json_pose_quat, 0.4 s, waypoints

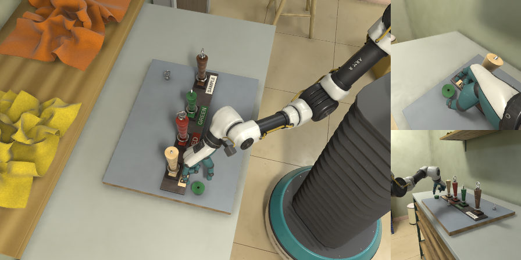R 617 -238 82, 13 35 -93, 94 -35 0, 35, tips 15 12 125, 15 81 125, 6 44 74, -10 40 66, -21 39 59. Base. Camera 871 155 1162, -27 -44 -86, -85 53 0
{"arm": {"position": [0.617, -0.238, 0.082], "rotation": [0.111, -0.805, -0.561, -0.157], "gripper": 0.035, "thumb": [0.015, 0.012, 0.125], "index": [0.015, 0.081, 0.125], "middle": [0.006, 0.044, 0.074], "ring": [-0.010, 0.040, 0.066], "little": [-0.021, 0.039, 0.059]}, "base": [0.000, 0.000, 0.000]}

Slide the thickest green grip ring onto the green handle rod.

{"arm": {"position": [0.623, -0.231, 0.057], "rotation": [0.108, -0.807, -0.560, -0.154], "middle": [0.007, 0.044, 0.073]}}
